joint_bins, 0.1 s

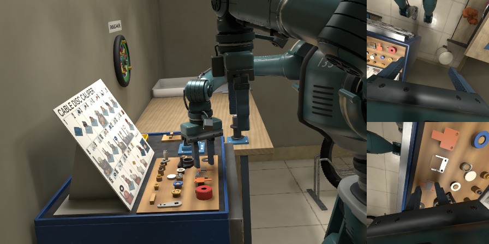R joints 84 53 -91 120 84 -87 133, 385 -198 33, 0 0 -100, 91 41 0, 34. L joints 132 51 -98 120 -55 98 -110, 326 183 264, 0 0 -100, 0 100 0, 110. Torso joints 467. Base. Camera 419 953 466, 1 -97 -26, -100 1 -8

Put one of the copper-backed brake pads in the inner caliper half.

128 128 128 127 128 128 89 79 128 128 128 128 128 128 128 255 128 128 128 128
